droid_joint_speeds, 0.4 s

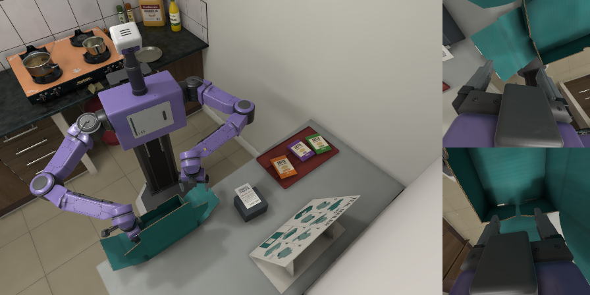R joints 70 57 106 104 -65 -110 -16, 499 -256 88, 1 0 -100, 99 12 1, 75. L joints 93 29 89 104 -53 -108 80, 449 44 155, 1 -1 -100, -50 -87 0, 94. Torso joints 753. Base. Camera 1041 -155 1215, -54 31 -78, 50 87 -1

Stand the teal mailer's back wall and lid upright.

[0.00, 0.00, 0.00, 0.00, 0.01, 0.00, 0.00, 0.20, 0.04, 0.75, -0.17, 0.32, -0.13, 0.17, 0.56, 0.00, -0.002, 0.000, 0.000, 0.000]
